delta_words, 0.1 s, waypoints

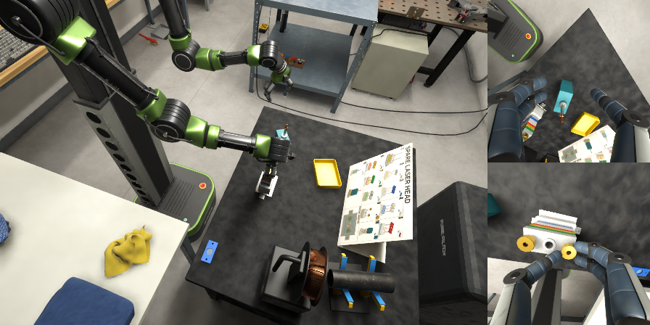R 133 885 556, -2 100 -4, -4 -4 -100, 17, tips 0 -18 143, 12 17 145, -12 15 145. L 184 801 917, 0 100 0, 92 0 39, 66, tips 0 42 145, 12 -41 147, -12 -41 147. Base. Camera 1054, 3 83 56, 100 -4 0

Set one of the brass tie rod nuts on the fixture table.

R right 1 down 2 cw 60 tipright 1 close 15t500504498i500499500m500499499 L right 0 tipaway 0 open 1t500500500i500499500m500499500 B500500500
